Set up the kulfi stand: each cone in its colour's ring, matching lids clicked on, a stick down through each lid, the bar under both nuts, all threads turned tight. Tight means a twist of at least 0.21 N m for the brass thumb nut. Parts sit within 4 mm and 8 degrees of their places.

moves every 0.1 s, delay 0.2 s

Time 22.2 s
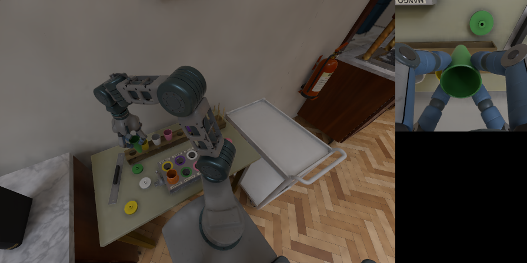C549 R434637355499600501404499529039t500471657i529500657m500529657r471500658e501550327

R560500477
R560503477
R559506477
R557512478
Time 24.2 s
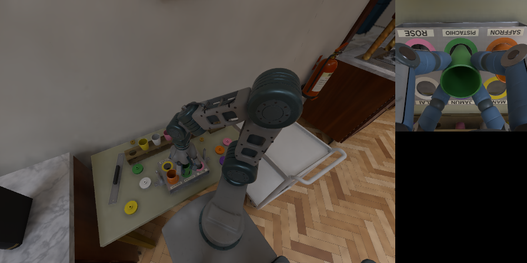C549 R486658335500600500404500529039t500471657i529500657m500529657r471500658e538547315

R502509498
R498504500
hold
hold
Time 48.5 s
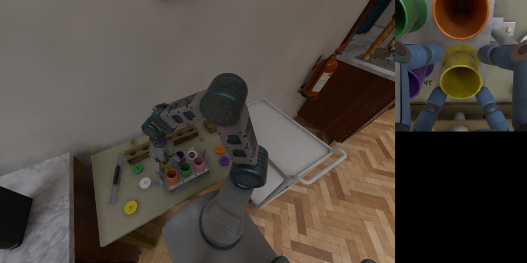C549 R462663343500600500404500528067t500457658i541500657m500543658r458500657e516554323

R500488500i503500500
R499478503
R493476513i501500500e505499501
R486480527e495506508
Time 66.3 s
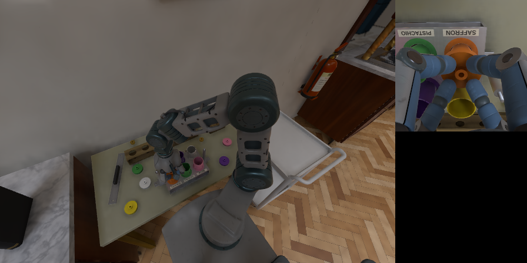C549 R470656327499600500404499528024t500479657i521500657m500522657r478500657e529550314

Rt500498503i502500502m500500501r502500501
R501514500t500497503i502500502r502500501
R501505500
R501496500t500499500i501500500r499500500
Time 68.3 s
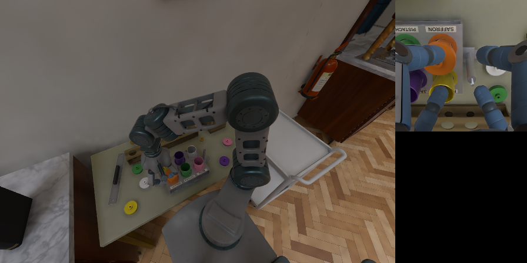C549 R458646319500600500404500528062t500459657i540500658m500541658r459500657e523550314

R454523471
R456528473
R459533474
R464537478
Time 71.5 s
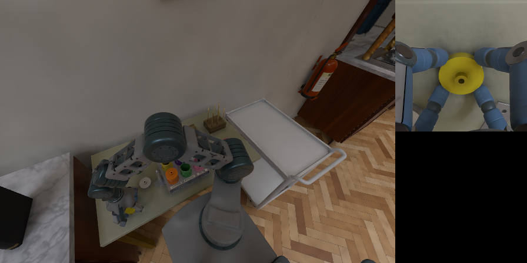C549 R425682297499600500404499528051t500466657i534500657m500536658r464500657e480571308

R508461510i488500496
R514453518
R521453527
R527458533
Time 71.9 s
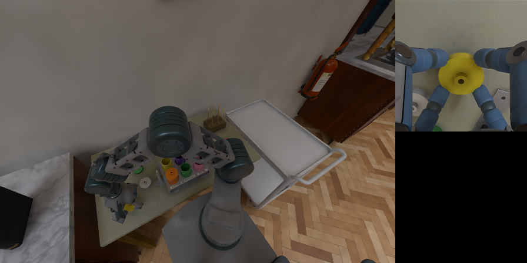C549 R428670300499600500404499528050t500466657i534500657m500535658r465500657e489563311

R531464539
R534470542
R536476545e539491508
R537481546
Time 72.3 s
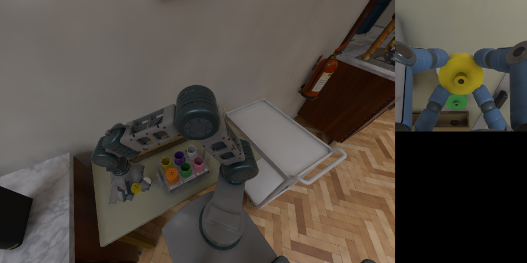C549 R440653315499600500404499528050t500466657i534500657m500535658r465500657e507554316

R537487545
R534493542
R526501533
R518506523
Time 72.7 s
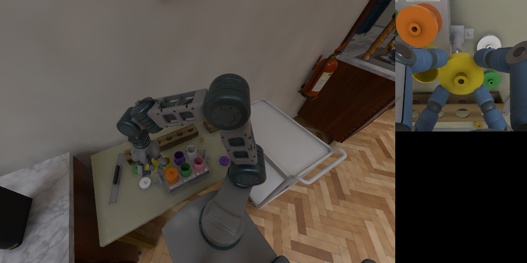C549 R455645335499600500404499528050t500466657i534500657m500535658r465500657e521551319

R509506512
hold
R500500500
hold
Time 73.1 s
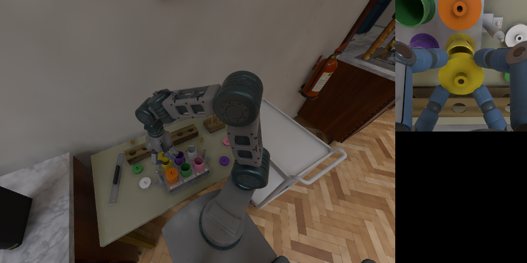C549 R462647343500600500404500528050t500466657i534500657m500535658r465500657e523551320

R500501500
R500507499501500500500
R500514499
R501519499
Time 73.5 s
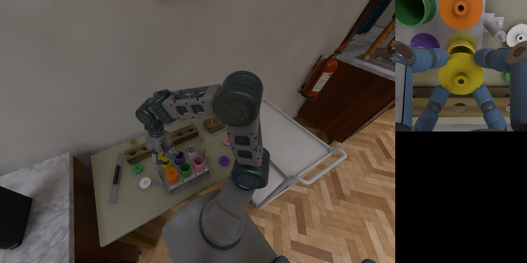C549 R462647343500600500404500528050t500466657i534500657m500535658r465500657e523551320

R500521499
R500518500
R500514500
R500508500
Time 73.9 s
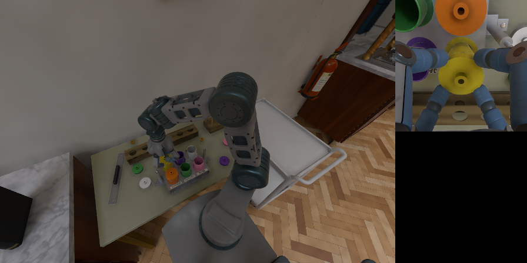C549 R462655343500600501404500528050t500466657i534500657m500535658r465500657e519553321

R500505500
hold
hold
R501500500t500506499i491500498m500490497r509500498
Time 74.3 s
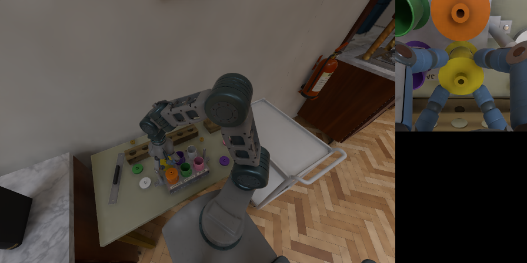C549 R462658343500600501404500528050t500466657i534500657m500535658r465500657e518553321

R501496501t500502499i497500499m500497499r503500499
R500491501t500499500i501500500m500501500r499500500
R499488501t500497500i503500500m500503500r497500500
R499491500499500500500t500496500i504500500m500504500r496500500
hold
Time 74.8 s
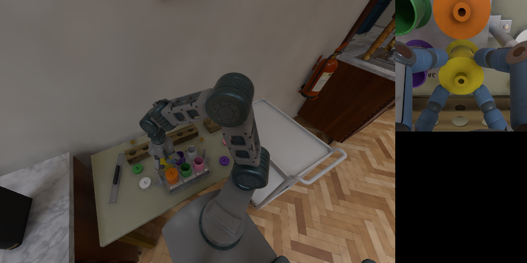C549 R462656343500600501404500528053t500465657i535500657m500537658r464500657e520553321

Rt500497500i503500500
hold
hold
Rt500499500i501500500
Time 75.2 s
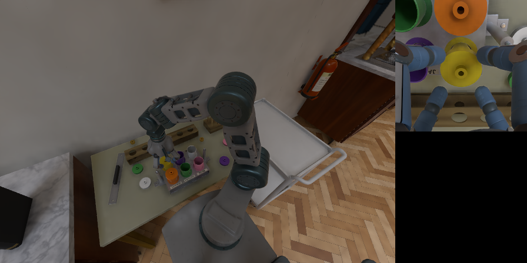C549 R462654343500600500404500528060t500461657i539500657m500540658r460500657e520552321

hold
hold
Rt500510502i494500502m500494502r506500502
hold
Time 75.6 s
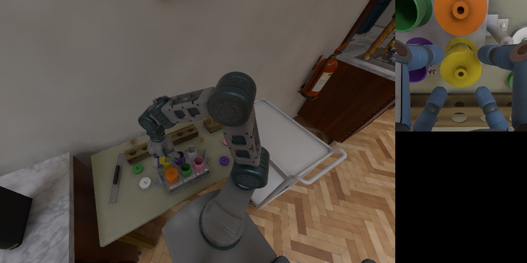C549 R462654343500600500404500528061t500460657i540500657m500540658r460500657e520552321

Rt500511501
Rt500511498i492500500m500492499r507500500
Ri491500499m500490498r509500499
Rt500506499i491500499m500490499r509500499
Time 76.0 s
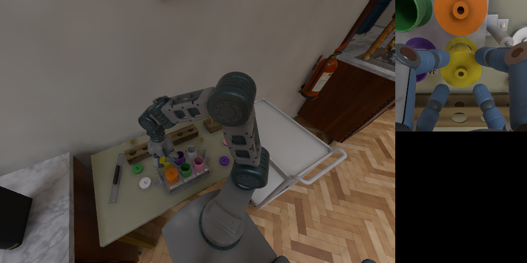C549 R462654343500600500404500528045t500471659i535500659m500535660r465500659e520552321

Ri492500499m500492499r509500499
hold
hold
hold
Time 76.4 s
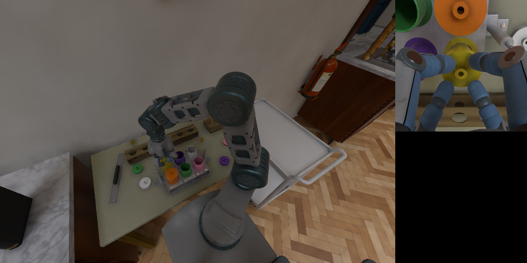C549 R462654343500600500404500528027t500478658i525500658m500524658r476500658e520552321

hold
R500504500
R500508500
R500511500m500499500
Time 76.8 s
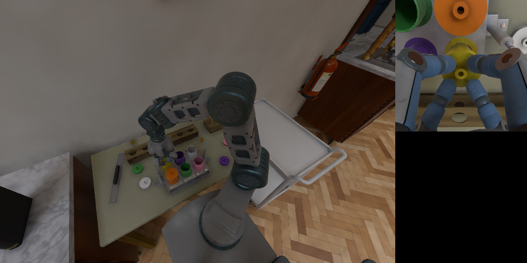C549 R462655343500600500404500528026t500478658i523500658m500523658r478500658e520553321

R501516500i499500500
R500516500t500499500m500498500
R500516500
Rt500499501i498500500
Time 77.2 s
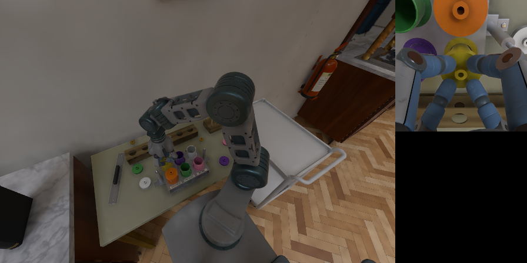C549 R461655344499600500404499528026t500478657i522500657m500523658r478500657e519553322

Rm500497499
R501514500t500499502r499500501
R500505500
R500495500t500500501i499500500m500500501
R500494500t500499500
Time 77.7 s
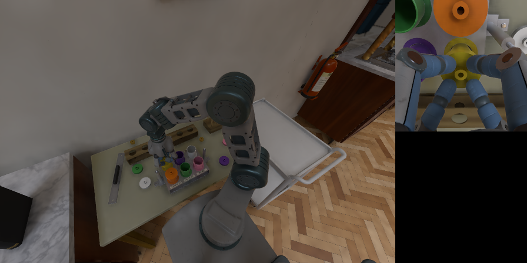C549 R462655343500600500404500528024t500478658i522500657m500521657r478500657e520553321

Rt500500499i501500500m500501501r501500500
R500499500
hold
hold
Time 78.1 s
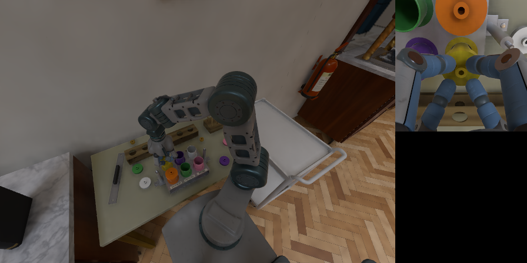C549 R462653343500600500404500528025t500478658i522500657m500522658r478500658e521552321

hold
hold
R496489498500502500500t500495500i506500500m500506500r494500500
R490479494500505500500t500483500i518500500m500518500r482500500
R479477486500510500500t500482500i519500500m500519500r481500500
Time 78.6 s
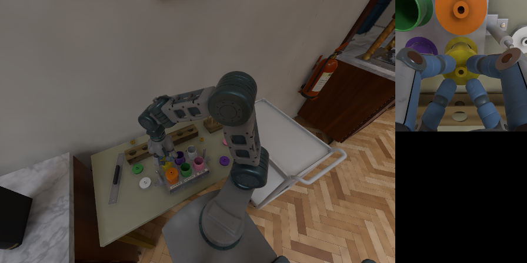C549 R461652343500600500404500529027t500477657i523500657m500522658r477500658e521552321

R468482479500516500500e483505497
R461496475500519499500t500494500m500507499
R460512475500520500500
R464529478500517500500
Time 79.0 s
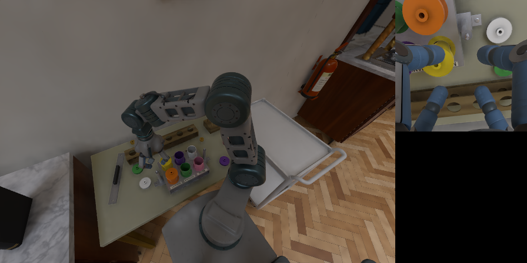C549 R449645335500600500413500549062t500459658i541500658m500540658r459500658e514553320

R471542482500514500500
R481549488500510501500
R489550493500506501500
R495543497
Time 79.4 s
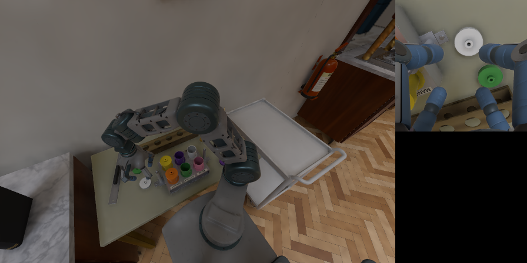C549 R437661327501600500425501567064t500459658i542500657m500541657r459500658e498560320

R498532499500501501500
R500517500
R501506500
hold
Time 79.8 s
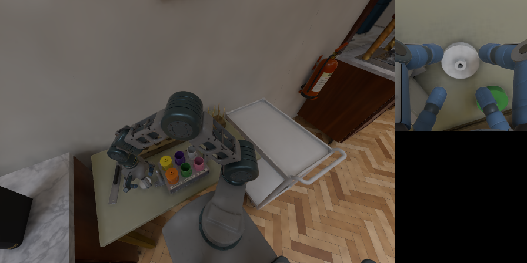C549 R435675326501600500427500569064t500459658i542500657m500541657r459500658e491565320

hold
R501504500e502504499
R501509500
R501513500
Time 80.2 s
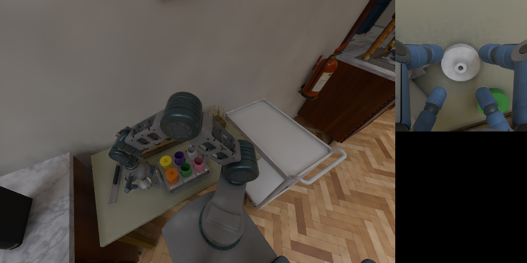C549 R435676326500600500427500569064t500459658i542500657m500541657r459500658e491566320

R499514500
R500511500
R500507500
R500503500
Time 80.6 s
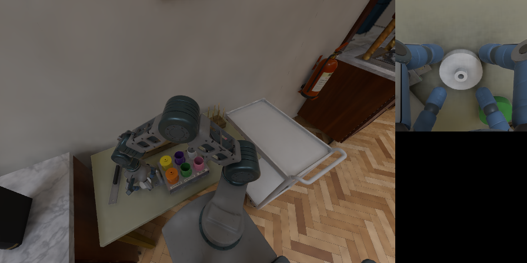C549 R435681326501600500427500569064t500459658i542500657m500541657r459500658e489568320

R500501500
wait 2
R500501500t500505500i495500500m500495500r506500500
R500502500
Rt500505500i495500500r506500500
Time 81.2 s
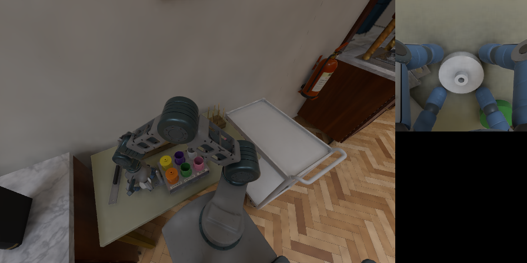C549 R435682326500600500427500569064t500459658i542500657m500541657r459500658e489569320

Rt500505500i495500500m500495500r506500500
Rt500505500i495500500m500495500r506500499
Rt500501500i495500500m500500501r506500499
Rt500503499i496500499m500496499r505500498
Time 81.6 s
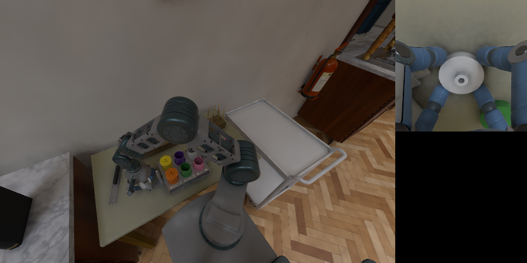C549 R435682326500600500427500569053t500465658i537500658m500536657r464500658e488569320

Rt500506498i492500497m500491497r509500497
R500499500t500509496i487500495m500486495r514500495
R501487500500500500500t500509497
R501472501t500508497m500488496
R502456502
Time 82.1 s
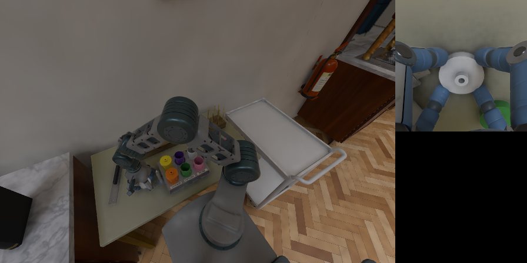C549 R435681325500600500427500569050t500466657i535500657m500535657r466500658e490568320

R505446503500499500500
R514442508500496500500
R524444514500494499500
R535452521500492499500
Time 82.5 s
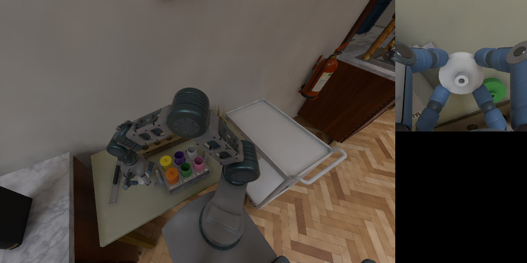C549 R437661327499600500426499567050t500466657i535500657m500535657r466500658e501558320

R544463526500490499500
R551475530500488499500
R554485532500487499500
R555494533500487499500
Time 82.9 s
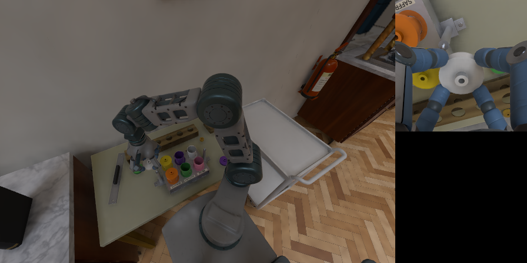C549 R453643336499600500418499557050t500466657i535500657m500535657r466500658e521551319

R556501533500487499500
R555507532500488499500
R551511530500489499500
R540513524500491500500
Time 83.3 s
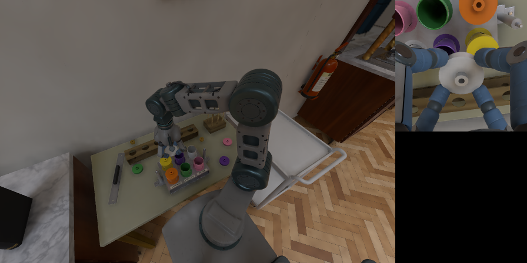C549 R477641350500600500408500540050t500466657i535500657m500535657r466500658e536549316

R528513517500493500500
R514508508
R504503502501499499500
R500500500
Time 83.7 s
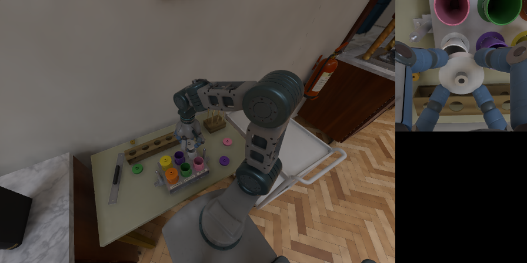C549 R492646359499600499404500528050t500466657i535500657m500535657r466500658e540549316

hold
R500501500
R500507500
R500514501501500500500
